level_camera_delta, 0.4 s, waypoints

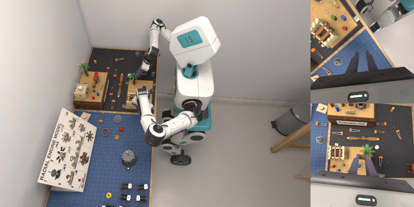R -77 1135 951, -41 91 7, 16 -1 99, 23. L -34 1195 642, 0 100 0, 84 0 -54, 27. Base. Camera 1314, 4 85 53, 100 -4 0

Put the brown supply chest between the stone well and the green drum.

R535560437499488499490 L500500500 B500500500
